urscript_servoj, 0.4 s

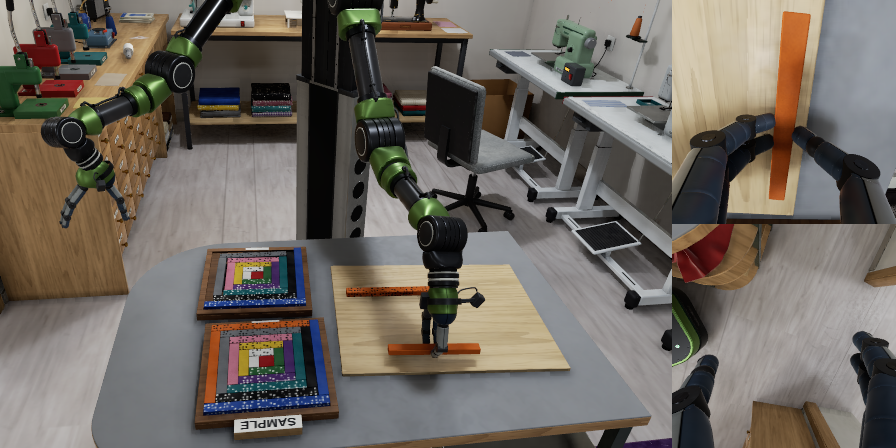R joints -9 45 39 14 -110 22, 685 -98 97, 20 2 -98, 96 -22 19, 126, tips 0 -75 146, 12 74 147, -12 74 147. L joints 59 32 55 13 -48 160, 422 763 53, 0 0 -100, 71 70 0, 15, tips 0 16 145, 12 -16 146, -12 -16 147. Torso joints 732. Base. Camera 1182 1123 828, -65 -55 -52, -66 75 4
servoj([-0.1588, 0.7937, 0.6891, 0.2483, -1.9240, 0.3885]) # right
rq_move(0) # right
set_thumb([0.000, -0.075, 0.146]) # right
set_index([0.012, 0.074, 0.147]) # right
set_middle([-0.012, 0.074, 0.147]) # right
servoj([1.0374, 0.5545, 0.9614, 0.2216, -0.8441, 2.7891]) # left
rq_move(224) # left
set_thumb([0.000, 0.016, 0.145]) # left
set_index([0.012, -0.016, 0.146]) # left
set_middle([-0.012, -0.016, 0.147]) # left
set_torso([0.732])
set_base([0.000, 0.000, 0.0000])

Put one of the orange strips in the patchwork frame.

servoj([0.9092, 0.3711, 1.3332, 0.2541, -1.0926, 2.7204]) # left
rq_move(254) # left
set_thumb([0.000, 0.009, 0.142]) # left
set_index([0.012, -0.009, 0.144]) # left
set_middle([-0.012, -0.009, 0.144]) # left
set_base([0.000, 0.000, 0.0002])
